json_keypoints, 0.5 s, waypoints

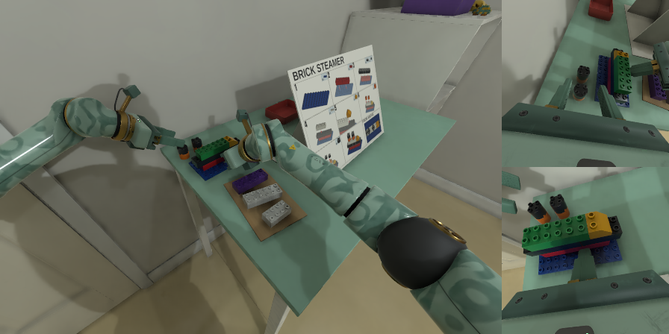R 666 223 21, 38 63 -68, 86 -51 0, 0. L 639 378 78, 69 -40 -60, -51 -86 -1, 50. Base. Camera 253 25 395, 71 23 -67, 31 -95 0
{"right": {"points": [621.0, 147.5, 103.1, 657.6, 227.9, 21.3, 674.8, 217.7, 21.4]}, "left": {"points": [555.7, 426.5, 150.1, 621.1, 348.2, 78.0, 656.5, 408.1, 78.6]}, "base": [0.0, 0.0, 0.000]}

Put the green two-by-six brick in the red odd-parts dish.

{"right": {"points": [622.8, 148.6, 87.4, 657.9, 227.9, 3.8, 675.1, 217.6, 3.7]}, "left": {"points": [563.2, 351.3, 182.1, 623.4, 275.6, 103.0, 659.0, 335.3, 103.6]}, "base": [-0.1, 0.1, 0.000]}
